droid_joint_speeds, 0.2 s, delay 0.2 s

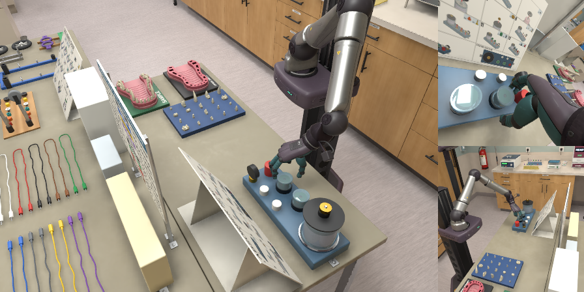R joints -87 47 -26 89 -24 51 109, 351 435 93, 0 0 -100, 91 -42 0, 61, tips 15 10 125, 25 89 125, 6 84 125, -10 40 66, -22 39 59. Torso joints 677. Base. Camera 792 1080 923, -23 -70 -67, -94 35 -5

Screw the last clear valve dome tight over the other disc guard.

[0.21, 0.11, 0.02, -0.23, 0.03, 0.01, -0.18, 0.40, 0.000, 0.000, 0.000, 0.000, 0.000, 0.000, -0.001, 0.007, -0.002, 0.000, 0.000, 0.000, 0.000, 0.000, 0.000, 0.000, 0.000, 0.000, 0.00]
